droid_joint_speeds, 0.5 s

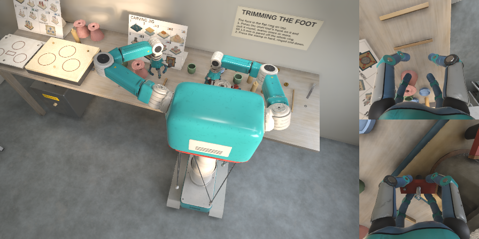R joints 81 13 -73 78 77 -87 -96, 437 37 74, 1 0 -100, -100 8 -1, 38, tips 0 -27 123, 27 0 123, 0 24 123, -24 0 123. L joints 63 93 -57 127 -82 85 -104, 353 375 185, 0 1 -100, -89 -45 0, 53, tips 0 33 123, 33 0 123, 0 -33 123, -33 0 123. Torso joints 399. Base. Camera -581 41 1256, 51 11 -86, 21 -98 0

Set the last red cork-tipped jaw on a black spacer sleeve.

[0.00, 0.00, 0.00, 0.00, 0.00, 0.00, 0.00, 0.59, 0.000, -0.024, 0.003, 0.028, 0.000, 0.003, -0.002, 0.030, 0.003, -0.030, 0.000, 0.003, 0.00, 0.00, 0.00, 0.00, 0.00, 0.00, 0.00, 0.58, 0.000, 0.000, 0.000, 0.000, 0.000, 0.000, 0.000, 0.000, 0.000, 0.000, 0.000, 0.000, 0.000, 0.000, 0.000, 0.000]
